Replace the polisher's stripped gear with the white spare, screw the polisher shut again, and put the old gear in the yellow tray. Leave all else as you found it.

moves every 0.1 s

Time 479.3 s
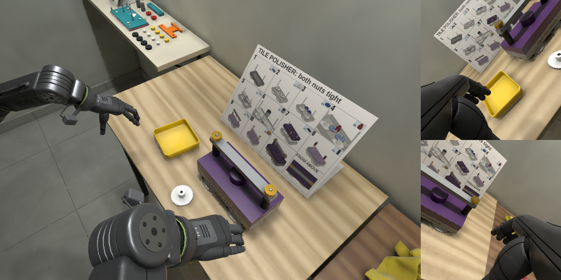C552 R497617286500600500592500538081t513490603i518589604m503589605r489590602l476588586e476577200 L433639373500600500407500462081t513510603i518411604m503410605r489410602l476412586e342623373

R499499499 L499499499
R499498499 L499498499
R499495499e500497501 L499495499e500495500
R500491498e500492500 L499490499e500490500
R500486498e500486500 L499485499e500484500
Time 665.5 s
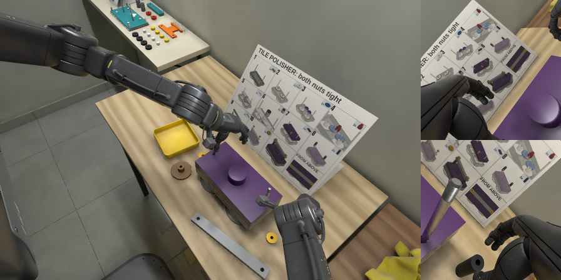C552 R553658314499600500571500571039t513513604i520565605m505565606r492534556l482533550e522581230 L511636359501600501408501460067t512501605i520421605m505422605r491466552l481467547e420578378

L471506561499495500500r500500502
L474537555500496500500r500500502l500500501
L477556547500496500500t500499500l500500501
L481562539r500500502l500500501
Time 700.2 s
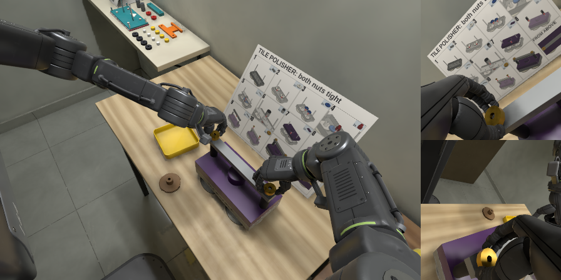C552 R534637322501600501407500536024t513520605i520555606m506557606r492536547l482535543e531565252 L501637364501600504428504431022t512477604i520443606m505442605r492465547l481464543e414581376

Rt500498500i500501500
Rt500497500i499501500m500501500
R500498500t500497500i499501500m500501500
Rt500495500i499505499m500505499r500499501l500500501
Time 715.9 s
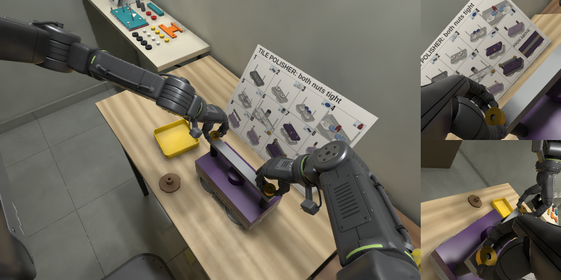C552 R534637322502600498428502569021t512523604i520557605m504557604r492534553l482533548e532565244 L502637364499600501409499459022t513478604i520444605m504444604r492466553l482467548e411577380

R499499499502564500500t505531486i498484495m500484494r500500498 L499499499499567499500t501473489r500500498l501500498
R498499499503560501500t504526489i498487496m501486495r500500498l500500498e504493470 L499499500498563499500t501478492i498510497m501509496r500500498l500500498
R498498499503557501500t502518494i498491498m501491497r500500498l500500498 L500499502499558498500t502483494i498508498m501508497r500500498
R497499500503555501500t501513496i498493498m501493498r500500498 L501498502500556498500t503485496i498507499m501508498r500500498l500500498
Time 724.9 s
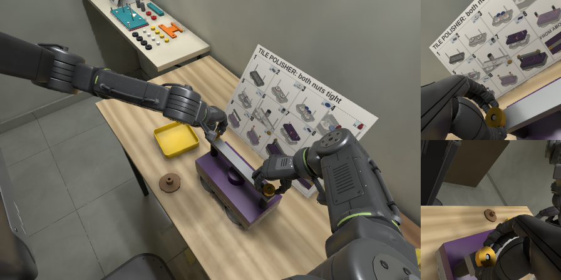C552 R534637322500600499406500534026t512520605i520559605m505559605r492534556l482532550e530565255 L502637365500600500434500425026t512481605i520442605m505442606r492466555l482467550e413587370

R499500499501539499500t503529488i498487496m500488495r500500498l501501498 L500500500500541500500t505461481i498520493m499519491r500500497l500500498
R499499498500557499500t506544475i497479492m499480490r500500497e510499448 L499499500500559500500t506459477i497520492m499520490l501500498
R499498499501566500500t506540478m499482492l501500498 L499499499499568500500t505462481i497519493m500519492l501500498
R499498500502566500500t506537481m500481492r500500498l500500498 L499498501499568499500t503468486i497515495m502516494r500500498l501499498
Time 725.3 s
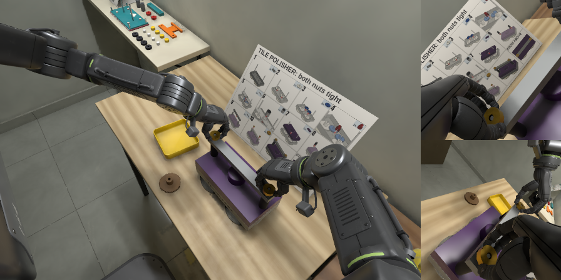C552 R534638322502600498433503574020t512525604i520558605m502557604r492534553l482533548e532565242 L502638364499600501405499468019t515476604i519445605m502444604r492466553l483467548e409580378

R498498500502563501500t505532485i497482494m502484494r500500498 L499498502499564499500t499477491i499512496m503512495r500500498l500500498
R498498500503559501500t504526489i498486496m502488496r500500498l500500498 L499499502499560499500t497484495i499508498m501510497r500500498l500500498
R497498500503557501500t502519494i498490498m502492498r500500498 L500499503499559499500t497489497i499505499m501507498r500500498l500500498
R497499500503558501500t501512496i499493498m502495498r500500498l500501498 L500498503499559499500t497492498i499503499m501506498r500500498
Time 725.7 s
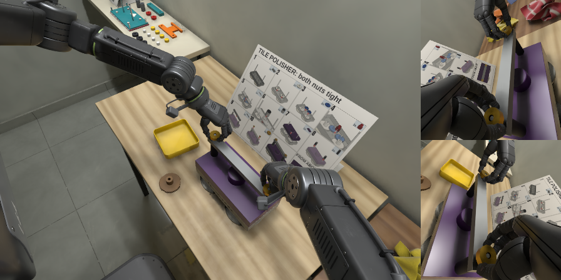C552 R534638322501600497493503600021t512524604i520558605m504557605r492534551l482533546e533563232 L502638364498600501406498535021t514478604i520445605m505443605r492467550l482467545e413568386

R498498501503562500500t501508498i499495499m501496499r500500498 L501498503499563498500t497494499i499502500m500504499r500499498l500499498
R499498501502567499500t502505499i499496499m501496499r500500498l500501498 L501498502499568498500t496496499i499502500l500499499
R500498501502571498500t503506499i498494499m501494499r500501498 L501498501498572498500i499501500m500503499r499499500l500499500
R501498501502569498500t504512497i498491498m500492497r500501499l500501499 L501498500497570499500i499503499r499499500e562496476
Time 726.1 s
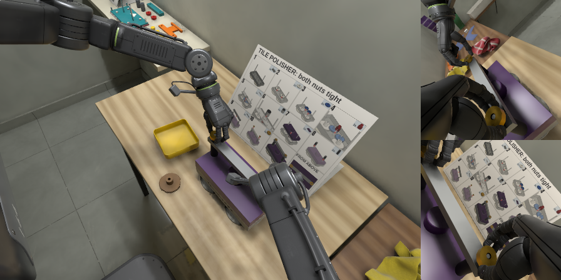C552 R533638322499600499557502582024t511523604i520558605m505559605r492534548l482534544e526576230 L502638365499600502451498587024t512479604i521442606m505443605r492466548l482466544e424568383

R501498500502552498500t505517495i498490498m500490497 L500498499497552499500t499496499r499499501l500500501
Rm500492497r500501499 Lt500492498i499507498m500505499r500499500
Rt504517495i499493498m500494498 Lt500486497i498509498m500507498
Rt502515496i499494498m500496498 L499498499t501480494i498511497m500509497r500499499l500500499
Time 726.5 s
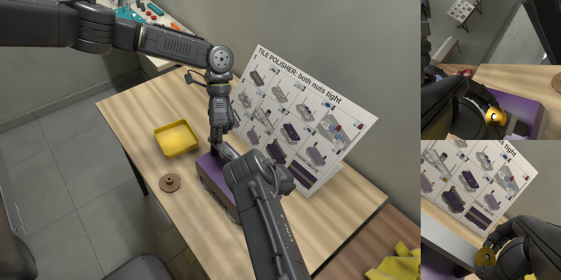C552 R534637322500600501587499550023t512522604i520557605m505556605r492535547l482535543e520583235 L502638365501600499493501600023t512479604i520443605m505444605r492465549l482466545e435567379

R499499500t502512497i499495499m500497499r499501499 L499498499i498511497r500499498
R499499500499501500500t502511497i499496499 Lt501483495i499509497m500508497
Lt500487496i499508498m500506498l500499499
Lt500489497i499507498m500505498
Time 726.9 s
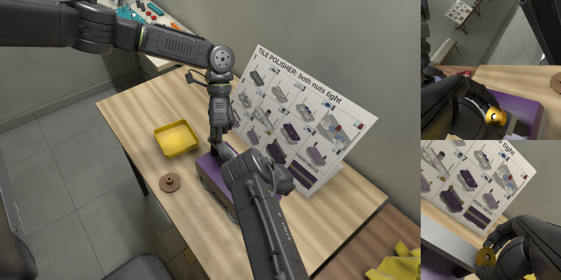C552 R533637322500600500588499548023t512521604i520557605m505557605r491536547l482535543e520583235 L502638365500600499494501600023t512479604i521443605m505444605r492464547l482465543e436566379

Rt502508498i499497499m500498499 Lt500493498i499505499m500503499
R499498499498500502500t501503500i500499500m500499500 L498498499502500499500t500497500i500502500m500501500l500501500
R499498500497496504500t500499500i500501500m500501500 L497497499502496498500t500499500i500499500m500499500
R499498500497478504500t500499500i500501500m500501500e513485493 L497498499502478498500t500501500i500499500m500499500e476498513
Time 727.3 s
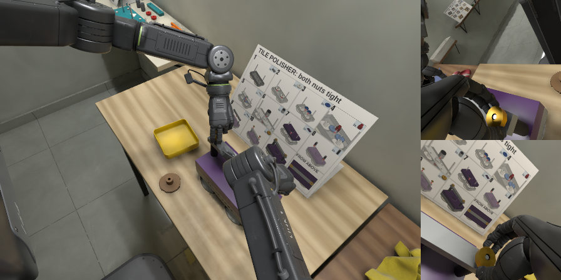C552 R533637323498600499586502550026t512520605i520558605m505558605r491536547l482535543e520583235 L502637365502600501492499600025t512480605i521442606m505442605r492464547l481466543e435566379

R499499500499457503500t500498500i500502500m500502500 L497499499501457498500t500501500i500498500m500498500
R499499499501441503500t500498500i500503500m500502500 L498499499500440498500t500502500i500498500m500498500
R499499498502434503500t500495500i500505500m500505500r500499501l500500501 L498499500499432498500t500505500i499495500m500495500r500500501l501500501
R499498497503434503500m500504500 L498499499498431497500m500495500l501501503
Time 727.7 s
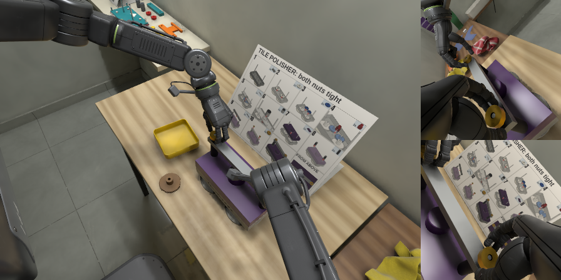C552 R533638322496600495542506590033t512516605i520562605m505562605r491535547l481535544e527575230 L502638365501600504436497577033t512483605i520438606m505438606r492464548l482466544e422566385

R501498498503436502500t501497500i500502500r500500504l501498503 L499498497497433497500t501503500r500502505e462503507
R503497499504438502500r500499503l501497504 L499498495496436496500m500499500r500501503l500501505e465520495
R504497500504440502500r500499506l501498504 L500497496497437495500r500502505e469535484
R503496501504439503500m501500500l500500503 L500497498498435495500r500501504
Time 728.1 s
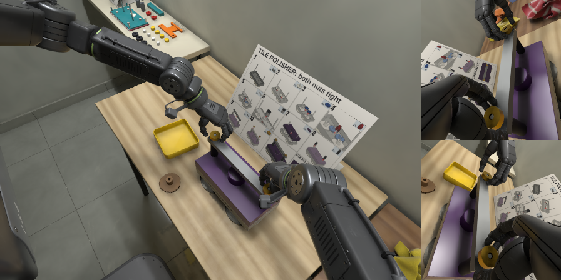C552 R533638322498600495476505597037t513515605i520564605m505564605r491534552l482533548e533565233 L501638364500600502402499519037t513485605i520436606m505436606r492466553l482467549e410569386

R500497501504435503500r500500504l500500502 L501497501499431496500
R499497501504431504500 L501497502500428496500l501500501e500545463
R497497501504429504500l500500501 L500498502500425496500r500500501e514541461
R497497501504438505500e487497563 L500498502501435496500
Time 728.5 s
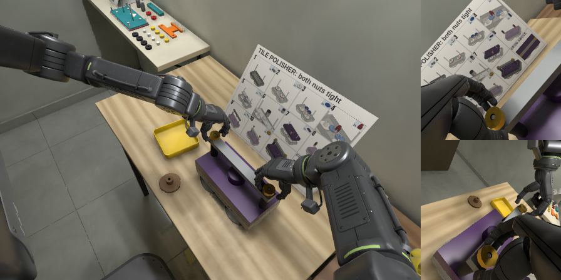C552 R534638322498600496418501557037t513515605i520563605m506564605r491534555l482533550e531566246 L502637364501600500416501446037t513485605i520436606m505436606r492466555l482467550e408583376

R497496501503459504500 L499498501501455497500
R497497501501478502500
hold
R498498499500497500500
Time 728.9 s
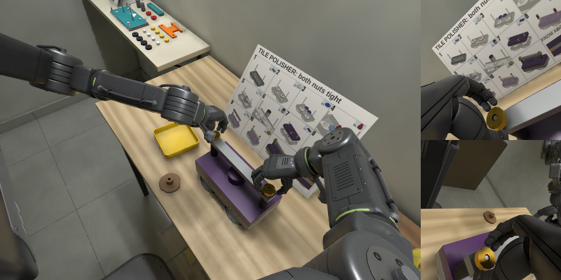C552 R533637323497600497406498533037t513515605i520563605m506564605r491534555l482533550e529565257 L502637365503600501434503425037t513485605i520436606m505436606r492466555l482467550e412588369

hold
hold
hold
R499501499501500498500t500506500i500495500m500495500 L500500500499500502500t500495500i500506500m500506500
R499501499503501496500 L501501500498501503500
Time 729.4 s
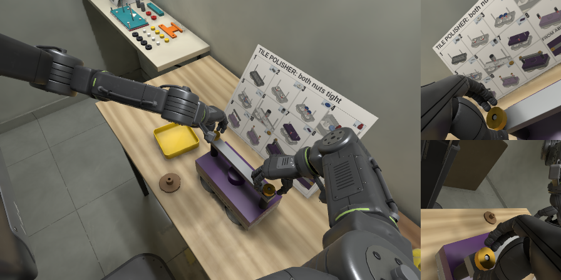C552 R534637323497600498406498533035t513516605i520563605m506563605r491534555l482533550e529565257 L502637365502600502435503424035t513484605i520437606m505437606r492466555l482467550e412588369

Ri500495500m500495500 Lt500495500i500506500m500506500
R499500498502503497500t500505499m500498499 L500500499499504501500t500499500i500502500m500501500
R499500499501521499500t502522493i499490497m499490496r500500499l501500499 L500500499500521501500t501487497i499506498m500506497r500500499l500500499
R499500499500541499500t505538482i497481493m499481492r500500497l501500498 L499500499500543500500t503473490i498513495m500512494r500500498l500500498
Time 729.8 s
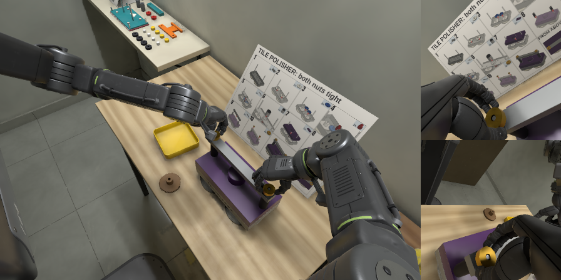C552 R534638322500600500407500538024t513521604i520557605m506558605r491534555l482533550e530565253 L502638365500600500430500428026t513481604i520443605m505443605r492466555l482467550e412588370

R499499499500558500500t506543475i497477490m499478489e510498448 L499500500500560500500t504464483i498518493m499517492r500500497
R499499499501566500500t506540478i497479492m499480491l501500498 L499499499499568500500t504465484l501500498
R499499499502566500500t505537481i497480493r500500498l501500498 L499498500499568499500t504464483i498519494m499518493r500500498l501500498
R499498499502562501500t506531486i496485495m496484494r500500498 L499498500499564499500t503468485i497517494m501517493r500500498
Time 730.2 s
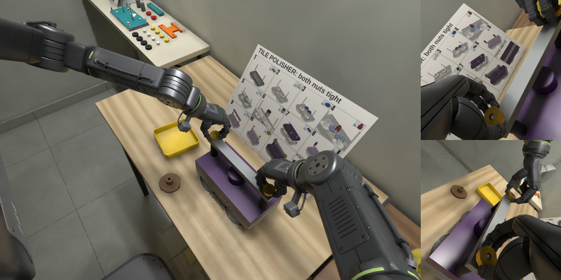C552 R534638322502600498450503586021t511523604i521556605m505557604r491534552l483533547e533564238 L502638364498600500401498488021t514477604i521445605m503444604r492466552l483467547e409577381

R498499499503559501500t505523491i497488497m500488496r500500498l500500498e500500473 L500498501499561499500t501474490i497513496m502513495r500500498l500500498
R498499500503558501500t504515495i498492498m501493498r500500498l500500498 L501499502499560499500t500482494i498509497m502510497r500500498l500500498
R497499500503560500500t502510498i498494499m501495499r500500498 L501498502499562499500t500489497i499506498m500507498r500500498
R499498500503565500500t502506499i499496499m501496499r500501498l500501498 L501498501499566498500t499493498i499504499m500505499r500500498l500499498
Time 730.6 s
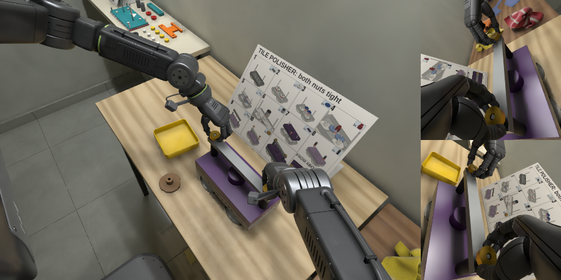C552 R533638322500600498510502599022t512523604i520557605m505558605r492534550l482533545e532566230 L502638365498600501414497552022t514478604i521444605m505443605r492467550l482467545e415568386

R500498500502569499500t503504499i499497499m501497499r500501498 L501498500498570498500t497495499i498503499m501503499r500499498
R501498500502572498500e470543515 L500498499498573498500t496496499
R501499500501566498500t503505499i499495499m500494498r500501499l500501500 L500498499497567499500t497492498i498506499m501505499l500499500e561495477
R500498500501547498500t502513497i498492498m500492497r500501500 L500497498498548500500t499484496i498511498m500508498r499498500
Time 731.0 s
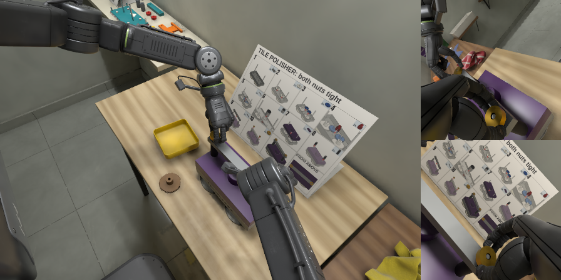C552 R533638322499600499574501567024t513521604i520558605m506558605r492535548l482534543e523580232 L502638365500600501472499596024t513479604i520443605m505443605r492466548l482466543e429568381

Rt503524492i498487497m499488496 L500497499t501474490i498516495m499514495
Rt504533486i498484495m499485494 Lt502471488i498517494m499515494
R499499499500504499500t504531487i498485495m499486494r500501499 L499498499t501474490i498514495m500512495r500499499l500500499
Rt504528489i498486495m500487495l500500499 Lt500479493i498511496m500509496
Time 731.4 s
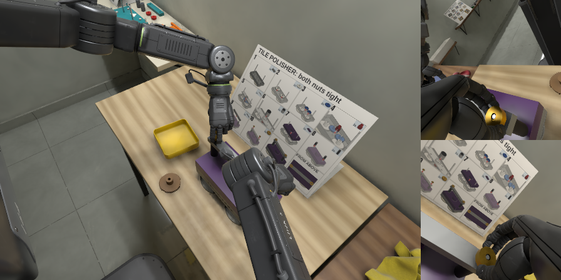C552 R533638322500600500587500549021t513522604i520556605m504556605r492536548l482535544e520583235 L502638365500600500495500600021t513478604i521444605m505444605r491464548l482465544e436567378

Rt503522493i498489497m500490497 Lt499484495i498509497m501507497
Rt503516496i498492498m501493498 Lt499489497i498506498m500505498
R500499499499500500500t502510498i499495499m500496499 Lt499494498i499504499m500503499
R499498499498500502500t500503499i500499499m500499499 L498498499501500498500t500498500i500501500m500501500
R499498500497493504500t500500499i501500500m499500500 L498498499502493497500t501500500i501500500m499500500
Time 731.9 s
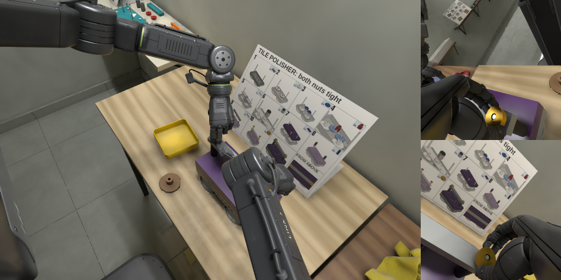C552 R533638322500600500587501549024t513521605i520557605m505557605r492536547l482535543e520583235 L502638365500600500495500600024t513479604i520443605m505443605r492464547l482465543e436567378

R499498500498474504500t500499500i500501500m500501500 L498498499501473498500t500501500i500499500m500499500
R499498499499454503500t500499500i500502500m500502500 L498498499500453498500t500501500i500498500m500498500e457500519
R498499499501440502500t500499500i500503500m500503500 L497499499499438499500t500502500i500498500m500498500
R498499498502433502500t500495500i500505500m500506500r500500501l500500501 L497499500499431498500t500506500i500495500m500495500r500500501l500500501
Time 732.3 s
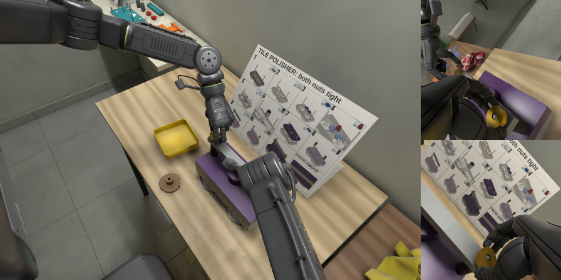C552 R533638323497600496563505578028t513519604i521559605m504560605r492536547l482535543e525577231 L502638365501600503458498591028t513481604i521440605m505441605r492464547l482465543e425567384

R499499498503433503500r500500503l501499504 L497499499498430498500t500505500i499495500m500495500r500502505l500501503
R501498498504434503500i499503500m501503500r500499504l500499504 L498499496497432497500t500503500i499497500m501496500r500501503l501502504e460509503
R504497499504437503500t500499500m501500500r500498506l500499502 L499498495496434496500m501499500r500502505l501501504e464526491
R505496500505437502500l501498503 L500497496497434495500i500501500r500501504l500500503
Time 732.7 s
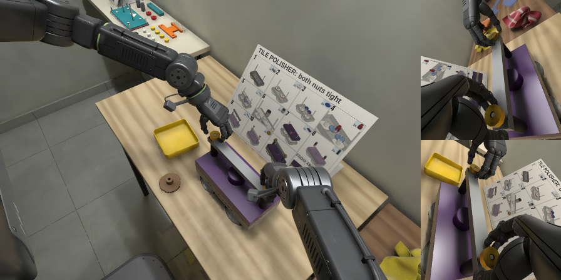C552 R533638322497600494495506600037t513515604i520563605m505564606r492535552l482534546e532566232 L501638365499600502408498539037t513485604i520436605m505436605r492465551l482467547e412568386

R503496502505436503500l501499503 L501497499499431496500r500501504l500500503
R500496502505432504500r500500502 L501497501500428496500r500500502
R498497502505430504500 L501497502500426496500r500500501e506544462
R497497502504430505500l500500501e487498567 L500498502500426496500l500500501
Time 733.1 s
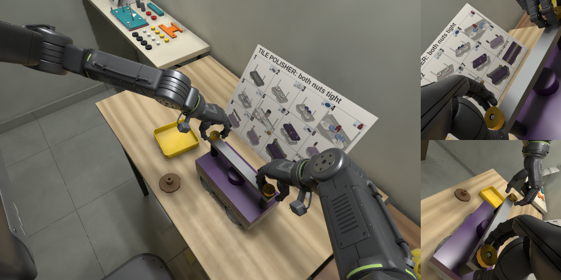C552 R534638322498600496431502573036t513515604i520564605m505564605r492534555l482532549e531567243 L502638364500600500406500467036t513485604i520437605m506437605r492466555l482467549e407582377

R496497501503446504500 L499498501501442497500
R497497501502467503500
hold
L498499499501493500500
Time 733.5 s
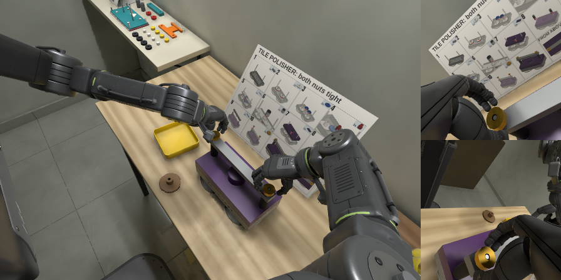C552 R534637323496600498406497534036t513515604i520564605m505564605r492534555l482532550e529566257 L502637365502600501433502426036t513485604i520437605m506437605r492466555l482467550e411589369

hold
hold
hold
hold
hold
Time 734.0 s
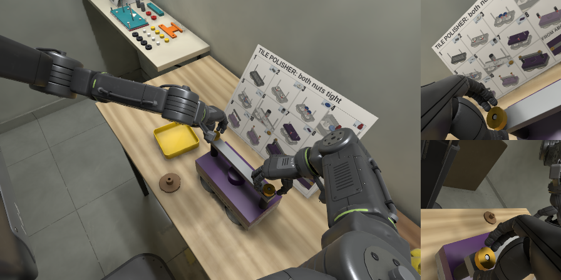C552 R534637323496600498406497533036t513515604i520564605m505564605r492534555l482532550e529566257 L502637365502600501435502424036t513485604i520437605m506437605r492466555l482467550e412589368

R499500499501500497500t500505500i500496500m500495500 L500500499500501501500t500496500i500505500m500505500
R499500498503500496500i500495500 L501501499499501502500t500495500
R499500498503500496500t500505500i500495500m500494500 Li500506500m500505500
R499500498502503497500t500504500i500496500 L501500499499504501500t500496500m500503500
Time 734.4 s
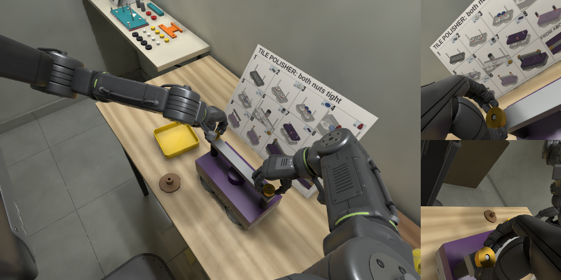C552 R534638323499600499406499533028t513519604i520559605m505559606r492534555l482532550e530566255 L502638365501600501434501425028t513482604i520442605m506441605r492466555l482467550e413589368

R499500499501521499500t501513497i499494499m500493498r500500499 L500499500500522501500t499500500i500501500m500501500
R499500499500542499500t503531487i498485495m499484493r500500498l500501498e509500461 L500500500500543500500t502480494i498510497m499510496r500500499l501500499e485476528
R499499499500559500500t506544475i497478491m499477488l501500498 L499500500500560500500t504463483i497519493m499518491r500500497l501500498
R499499499501566500500t505538480i498481492m499480490r500500498l501500498 L498499499499568500500t505457477i497521491m499520489
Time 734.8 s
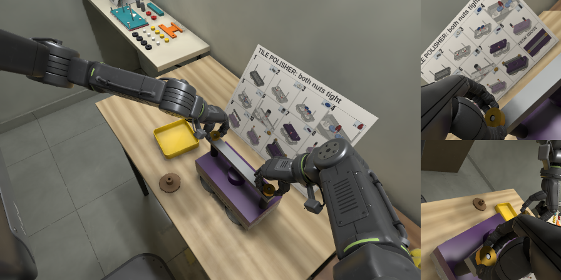C552 R534638322502600499422502562021t513523604i519557605m503556605r492534554l482533548e532566246 L502638365499600501412500452022t514479604i519445605m505444604r492466554l482467549e409584375

R499499499502566500500t504534483i498481493m501482492r500500498l501500498 L498498500499568500500t504462481i498518493m500518492l500500498
R499499499502563501500t502529488i499484495m503487495r500500498l500500498 L499498501499565499500t504465483r500500498l500500498
R497499499503561501500t501521492i498488497m502490496r500500498l500500498 L499498501499562499500t503471488i499515495m500515494r500500498
R497499499503560501500t500515495i498491498m502493498r500500498l500500498 L500498502499561499500t502479493i498510497m499511496r500500498l501500498
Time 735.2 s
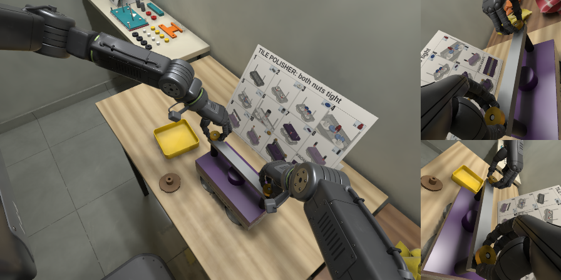C552 R534638322501600497481503598021t513523604i521557605m504556605r492534552l483533546e534563233 L502638364498600501403498523021t513478604i521445605m506443605r492466551l482467547e411571385

R497499500503561500500t499509498i498494499m501495499r500500498 L500498502499562499500t501487497i498506499m499508498r500500498
R498498500503565500500t501506499i498496499m501496499r500500498l500501498 L500498501499566498500t500491498i498504499m500505499r500500498l500500498
R499498501503569499500t503503500r500500498 L500498500498570498500t498494499i499504499m500504499r500500498
R501499501502572498500t504503500i499497500m501496499r499501499 L500498499498573499500t496496499i500504499m500503499r500499498
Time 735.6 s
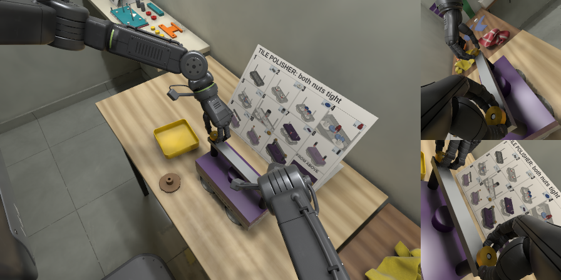C552 R533638322499600498546502589024t510522604i520558605m505559606r492534549l482534544e527574229 L502638365499600502440498580023t515479604i520443605m505443605r492467549l482467545e421568384

R501499500502565498500t504504499i499495499m500494498l500501500e472536524 L500498499498566499500r500499499l500499499e561494477
R500499499501546498500t504510498i499494499m500492498 L500498499498546500500t496493498i499507498m500505498r500498500
Rt503513496i499493498r500501499 Lt498486497i498509498m500508498
R499499499t503515496i499493498m500493498l500501499 Lt500479493i498512496m500511496r499499500l500499500
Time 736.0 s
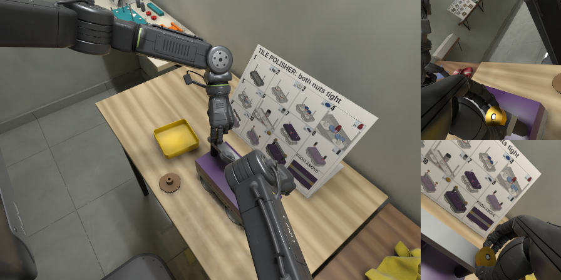C552 R534638322500600500586500551023t512521604i520557605m505557605r491535549l482534544e520583234 L502638365500600500492500600023t513479604i520443605m505444605r492465548l482466544e435567379

Rt502514496 Lt500477492i498513496m500512496r499499499l500499499
Rr500501499 L499498499500501500500t499480493i498512496m500510496
Rt503513497 Lt499484495i498509498m500508497
R499498500499500501500t502508498i499496499m500496498 Lt499490497i499506498m500505498
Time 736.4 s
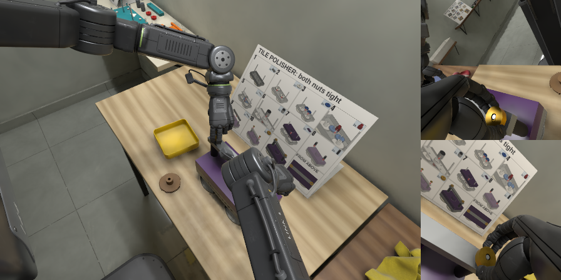C552 R533638322500600500588500548023t512521604i520557605m505557606r492536547l482535543e520583235 L502638365500600500495500600022t513479604i520443605m505444605r491464548l482465543e436567378

R499498500498500502500t500501500i500499500m500499500r500499500 L498498499501500499500t500498500i500501500m500501500
R499498500497492504500t500499500i500501500m500501500 L498498499502492498500t500501500i500499500m500499500l500500501
R499498500498472504500t500499500i500502500m500502500 L498498499501471498500t500501500i500499500m500499500
R499498499500452503500t500498500i500502500m500502500 L498498499500451498500t500501500i500498500m500498500e455502519
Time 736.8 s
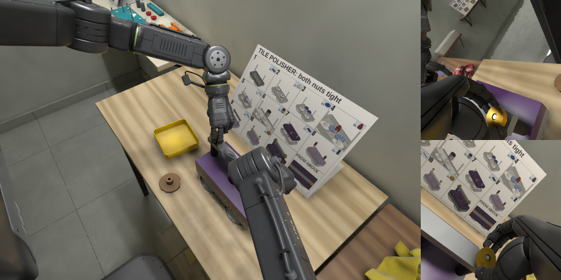C552 R533638323497600497579505561027t512519604i520559605m505559606r492535548l482535543e521582235 L502638365501600502479499598026t513481604i521442605m505442605r491464548l481465544e432567380

R499499499502438502500t500498500i500503500m500502500 L497499499499436499500t500502500i500498500m500498500
R499499498503433502500t500495500i500504500m500505500r500500501l500499502 L497499500499431498500t500505500i500495500m500494500r500500501l501501502
R499499498503433503500t500497500r500499503l500499503 L497499499498430498500t500504500i499496500r501503503l500501502
R501498498504435503500m500503499l500498505 L499498497497432497500m500496499r501502504l501502503e462508503
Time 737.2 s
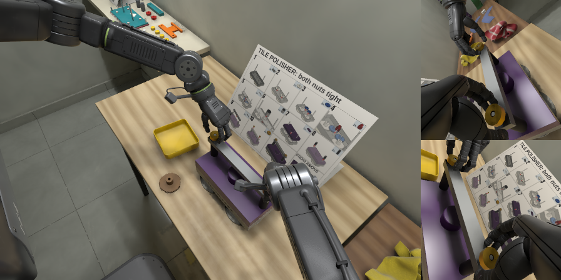C552 R532638322496600495519506598035t512516604i520563605m505564606r492535550l482534545e529572230 L501638366499600504419497559036t513485604i520437605m505437605r492466550l482466545e417566386

R504497499504437502500i500501500r500499505 L499498495497434496500m500499500r500501502l501501503
R505496500505437502500l500500502 L500497496498434496500t499500500r500500502l500500502
R503496501505435503500r500500504l500500501 L501497498499431496500r500500502l500500501
R500496502505432504500m500499500r500500502l501500501 L502497500500428496500l500500501
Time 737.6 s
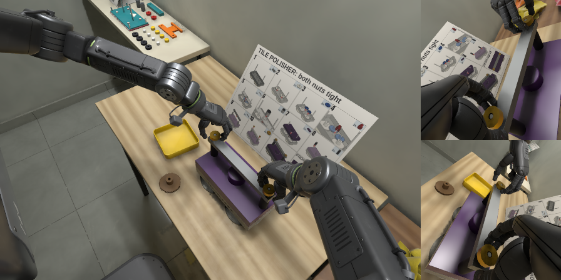C552 R534638322498600495453504588036t512515604i520563605m505564605r492534554l482533548e532566236 L501638364499600500400499493036t512485604i520436605m505436605r492466553l482467548e408574383

R498497502504430504500r500500502 L501497502500426496500r500500502l500500501
R497497502504431504500l500500501e488498567 L500497502501427496500l500500501
R497497501503448504500l500500501 L499498502501444497500r500500502l500500501
R497496500502469503500 Ll501501502
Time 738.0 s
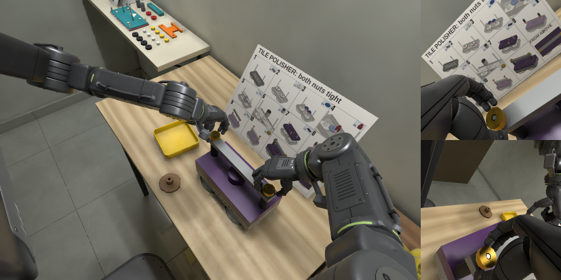C552 R534638323497600497408498540035t512515604i520563605m505563605r492534556l482533549e530566253 L502637365502600500429501430036t512485604i520436605m505436605r492466555l482467549e410588371

hold
R498498499500495500500
hold
hold
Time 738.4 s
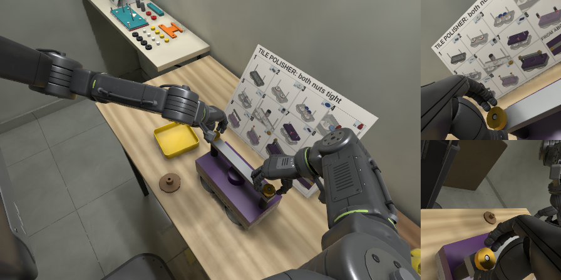C552 R533637322496600498406497533035t512515604i520563605m505563605r492534556l482533550e529566257 L502637365502600501435502424036t512485604i520436605m505436605r492466555l483468550e412590368

R499501499501500498500t500502500i499498500m500498500 L500500499500500501500t500498500i500503500m500503500
R499501499503501496500t500505500i499495500m500496500 L501501500499500502500t500495500i500505500m500505500
R499501498503500496500m500496500 Li500505500m500505500
R499500498502503497500t500504500i500495500m500496500 L500500499499503501500t500496500i500505500m500505500
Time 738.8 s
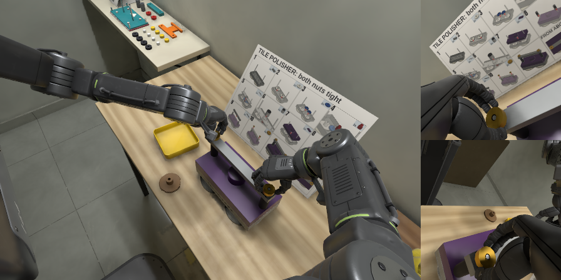C552 R534638323500600500406500533028t512519604i519559605m505560605r492534556l482533550e529566255 L502638365501600500434500425028t512482604i520441605m505441605r492466555l483468550e412590368

R499499498501521499500t501505499 L500500499500522501500t501496499i500503499m500502499
R499499499500542499500t503524492i499489497m500489496r500500498l500500499e509499461 L500500499500543500500t502479494i499510497m500509496r500500499l500500498e485477528
R499499499500558500500t505537483i498482493m499483492l501500498 L499500500500560500500t504467486i498516494m500515493r500500497
R499499499501566500500t505538480i497479492m499482491r500500497 L499499500500568500500t505460479i498519492m499519491
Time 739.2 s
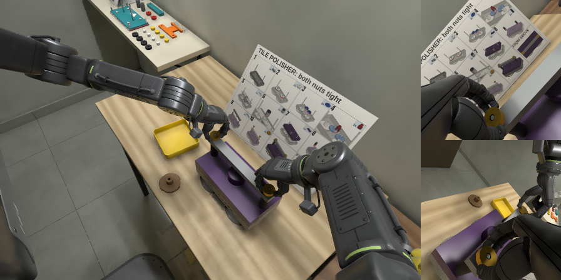C552 R534638322502600498428502569021t512523604i520557605m504557604r492534554l482533548e532566245 L502638364499600501408499460022t513478604i520445604m505443604r492466553l482468549e409585374

R499499499502566501500t506539479i497478491m499480491l501500498 L499498500499568499500t505460478i497519492l501500498
R499499499502564501500t506537481i497479492m500482492r500500498l500500498 L499498501499566499500t505462480i497518493r500500498
R498498499503561501500t504531487i497483495m501485495r500500498l500500498 L500498502499563499500t503468485i497516495m502516493r500500498l501500498
R497498500503560501500t503524491i497487496m502490497r500500498l500500498 L500498503499562499500t502474489i499513496m503512495r500500498l500500498
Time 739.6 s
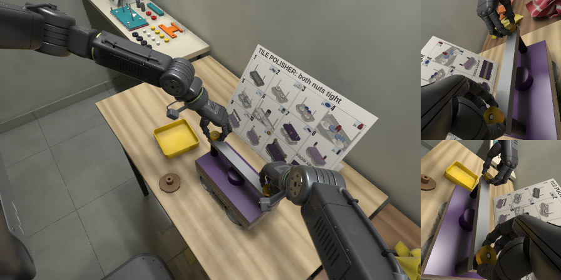C552 R534638322501600497489503599021t512524604i521557605m504557604r492534552l482533546e534563233 L501638364498600501405498531021t514477603i519443605m502444604r492466551l483468547e410572384

R497498500503561500500t502515495i497491497m502493498r500500498 L501498502499563499500t499481493i499510497m503509497r500500498l500500498
R499499500503565500500t502510498i498493499m501495499r500500498l500501498 L501498501499566498500t498487496i500507498m502506498r500500498l500500498
R500498501503569499500t504506499i498494499m501496499r500500498 L501497500498570498500t496492498i499505499m502504499r499500498
R500498501502572498500t504504499i499495499m501496499r500501498 L501498499497573498500i499506499l500499499
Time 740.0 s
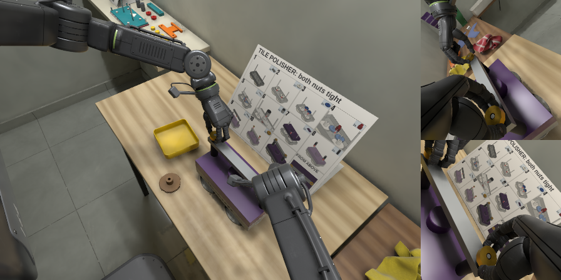C552 R533638322499600499554502584023t511522604i520558606m505558605r492534549l482534544e527574229 L502638365499600502448498585023t514478604i520443605m505442604r492466549l483468545e421569384

R500499500501565498500t504503499i499496499m501497499l500501499 L501497499497566499500t496491498r500499499l500499499e562493477
R500499500501545498500i499495499m500496499l500501500 L501497499498546500500t497486496i499509498m500508498r500499499
R500499499501525498500t503508499i498494499m500495499r500501500l500500501 Lt499476491i498512496m500512495r500499499l500499499
Rt503517496i498491498m500492498 L500497499500510500500t500474490i498513496m500513495r500499499
